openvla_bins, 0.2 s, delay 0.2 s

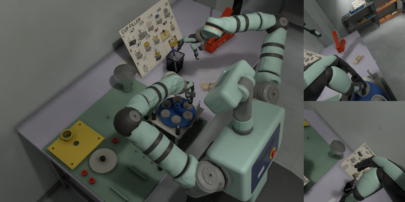R 162 -216 1329, 1 63 78, -78 -47 40, 81, tips 13 -10 103, 18 89 104, 3 90 105. L 171 -14 1298, 24 69 68, -40 71 -58, 6, tips 13 -27 104, 14 -54 105, 6 -37 53. Base. Camera 1993, -1 -63 -78

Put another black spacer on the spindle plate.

128 128 128 128 128 128 255 128 128 128 128 128 128 128 128 128 137 129 137 128 128 128 0 128 128 128 128 128 128 128 128 128 128 128 128
